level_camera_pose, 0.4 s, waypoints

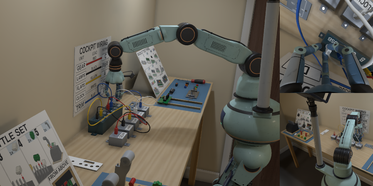R -86 543 1698, 5 100 8, -24 9 -97, 19, tips 0 -23 147, 14 3 146, -15 4 145. Base. Camera 636, 2 29 96, 100 -7 0
R479636674505600508476509403019t500500500i500500500m500500500 B500500500

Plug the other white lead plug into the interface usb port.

R479637674505599509476510403004i485499493m515499493
